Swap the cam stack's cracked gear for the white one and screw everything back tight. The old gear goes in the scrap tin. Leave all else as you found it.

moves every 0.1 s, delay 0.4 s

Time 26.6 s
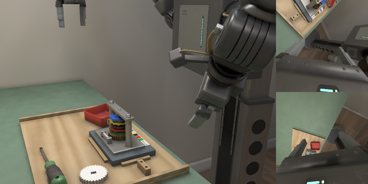C518 R435522528500600500548500588110e480443574 L534552391489565575545436562110e605502350

L477505527503519521500e468523496
L472506529501520521500e459520498
L469508532500520520500e451518498
L467509533498520519500e447511501
L469507534496520519500e445503502
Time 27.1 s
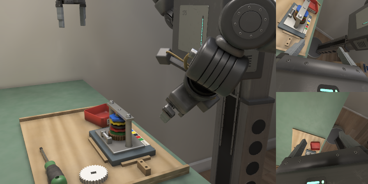C518 R435522528500600500548500588110e480443574 L524556402492555583582456536110e593518347

L471505533495521518500e444496506
L474504531493522518500e445487509
L476503528491521517500e447481511
L477502524490521517500e450474513
L479502520488520516500e454469515
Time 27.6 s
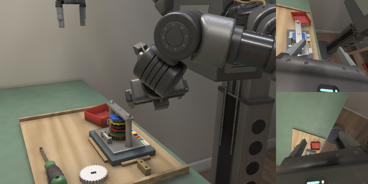C518 R435522528500600500548500588110e480443574 L508560419504556583599489502110e565523348

L481501515487519515500e460463517
L483500511486519514500e464459519
L483499505486518513500e468460522
L484499501485517513500e473458524
L484498497485516512500e478458524
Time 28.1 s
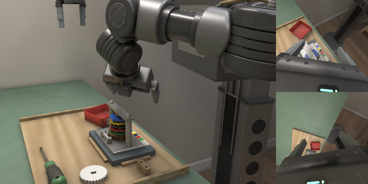C518 R435522528500600500548500588110e480443574 L496562432514573567592515465110e540509355

L485496493485515511500e483459524
L486494490485513510500e487461524
L487493488485512509500e490463524
L488492487486511508500e493465523
L489491486487509506500e495469521
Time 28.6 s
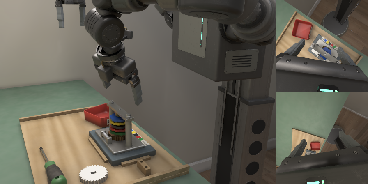C518 R435522528500600500548500588110e480443574 L488561433514590542572520434110e527488367

L489491486488508506500e497472520
L490491486489507505500e499476518
L492491488491506504500e500479516
L494491490492504503500e501483512
L496493492494503503500e501487510
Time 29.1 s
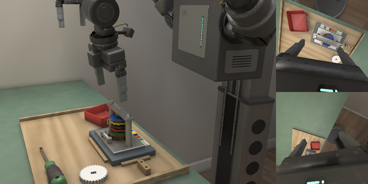C518 R435522528500600500548500588110e480443574 L481557426506598516555510417110e524470378

L497496494496502502500e501491507
L498497496497502501500
hold
hold
hold
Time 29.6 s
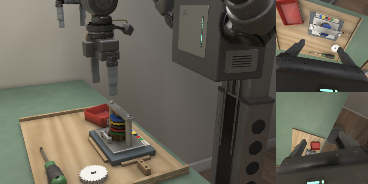C518 R435522528500600500548500588110e480443574 L478553421501600502547501412110e524462384

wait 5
L496501492500487500500
L492504483500473500460
L487512473500467500460
L483520466500467500460
L481525461500467501461
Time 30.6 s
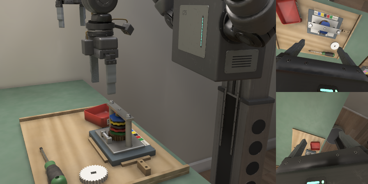C518 R435522528500600500548500588110e480443574 L477553420500600500547500412110e524462384

L480528460500467501500
L481530460500467500500e492524492
L481530462500467500500
L481532462499467501500
L482533464499467501500
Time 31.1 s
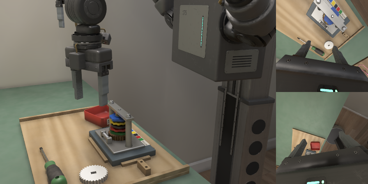C518 R435522528500600500548500588110e480443574 L470561404500600500588500452059e522473378

L484531468500468500500
L487528475500468500500
L492522484500468501500
L496516492499469501500
L498507497499480501500
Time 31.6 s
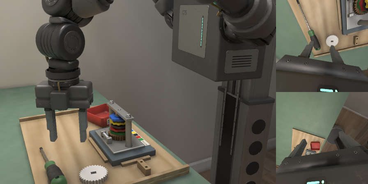C518 R435522528500600500548500588110e480443574 L460577385500600500600500509056e517487375

hold
L500499501500499500500
L500500501
hold
hold
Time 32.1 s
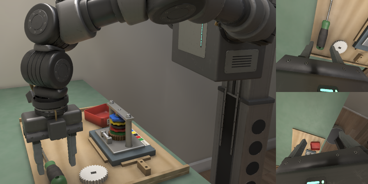C518 R435522528500600500548500588110e480443574 L457586378499600500585501553056e515495375

hold
L499502500500502500500
L498506500500504500500
L499517501
L500524500
L500522500
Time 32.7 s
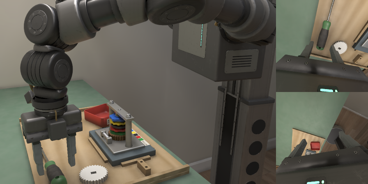C518 R435522528500600500548500588110e480443574 L457586378500600500585500553056e515495375

L499514500
L500506500
hold
hold
L500500500500500500460
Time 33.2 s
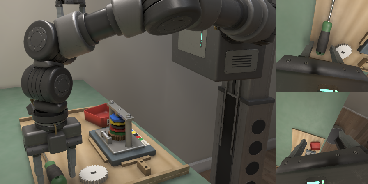C518 R435522528500600500548500588110e480443574 L456595378500600500586500550056e513501375

L500500500500500500460
L500500500500500500460
L500500501500500500460
L500500501500500500490
L500500501500500500490
